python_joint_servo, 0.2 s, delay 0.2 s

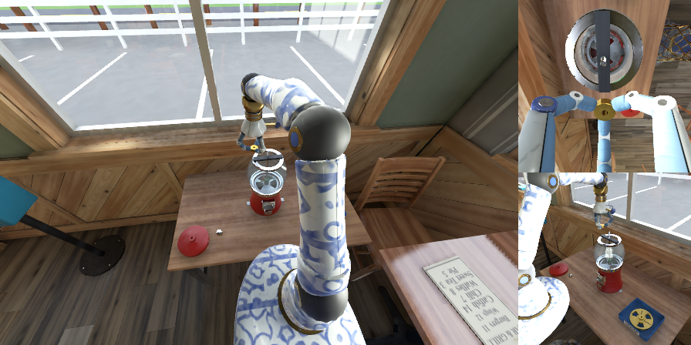R joints -2 26 12 78 -5 76 -135, 554 98 413, 0 2 -100, -86 50 1, 24, tips 0 -20 131, 17 9 131, -17 9 132. Torso joints 582. Base. Head -7 49. Camera 18 142 883, 66 -8 -75, -12 -99 0
arm.servo_j([-0.039, 0.460, 0.215, 1.365, -0.082, 1.322, -2.361])
arm.gripper.move(0.024)
arm.move_thumb(0.000, -0.020, 0.131)
arm.move_index(0.017, 0.009, 0.131)
arm.move_middle(-0.017, 0.009, 0.132)
torso.move(0.582)
base.move(0.000, 0.000, 0.000)
head.move(-0.122, 0.849)

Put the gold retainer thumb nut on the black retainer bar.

arm.servo_j([0.059, 0.440, 0.205, 1.294, -0.078, 1.424, -2.508])
arm.gripper.move(0.009)
arm.move_thumb(0.000, -0.013, 0.127)
arm.move_index(0.005, 0.002, 0.123)
arm.move_middle(-0.004, 0.001, 0.123)
